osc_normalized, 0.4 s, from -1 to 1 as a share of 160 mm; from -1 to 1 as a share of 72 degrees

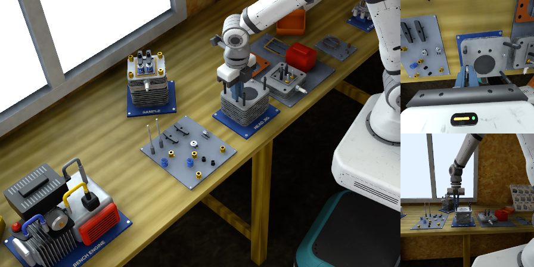R 469 208 119, 0 1 -100, -21 -98 -1, 7. Base. Camera -150 1203 1247, 41 -53 -74, -83 -56 -6

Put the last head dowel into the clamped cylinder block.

[-0.002, 0.005, -0.048, 0.000, 0.000, -0.106, 1.00, 0.000, 0.000, 0.000]
